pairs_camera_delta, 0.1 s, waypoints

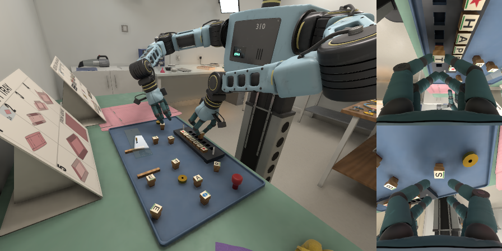R -102 -38 758, 37 82 44, -9 -44 89, 30, tips 19 -24 131, 19 23 131, -19 23 131, -19 -23 131. L 43 12 678, -28 64 71, -84 20 -50, 14, tips 18 14 130, 19 -16 131, -19 -5 127, -19 5 127. Base. Camera 374, 6 -90 -44

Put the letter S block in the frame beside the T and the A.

R: position x=+1 y=+7 z=+3 grip=+1 thumb thumb_x=+0 thumb_y=-1 thumb_z=+0 index index_x=+0 index_y=+0 index_z=+0 middle middle_x=+0 middle_y=+0 middle_z=+0 ring ring_x=+0 ring_y=+0 ring_z=+0 | L: position x=-1 y=+1 z=+1 rotation rx=+0.0 ry=-0.5 rz=-0.1 grip=-14 thumb thumb_x=+0 thumb_y=-15 thumb_z=-6 index index_x=+0 index_y=+25 index_z=-12 middle middle_x=+0 middle_y=+13 middle_z=-7 ring ring_x=+0 ring_y=-13 ring_z=-7 | base forward=+0 left=+0 turn_left=+0.0
